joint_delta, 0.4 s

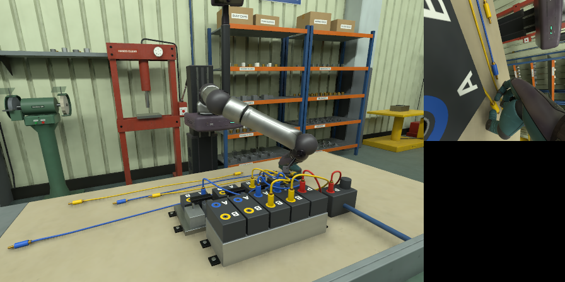R joints 16 93 64 62 145 -89 11, 491 209 822, -12 55 -83, -98 -21 1, 10, tips 17 29 106, 17 65 108, 7 43 74, -10 40 66, -22 39 60. Torso joints 744. Base. Camera 1193 -436 1212, -90 35 -25, 37 93 -3

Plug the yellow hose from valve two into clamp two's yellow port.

R498503498496498502498494t501504500i501495500m500500500r500500500l500499499 B500500500
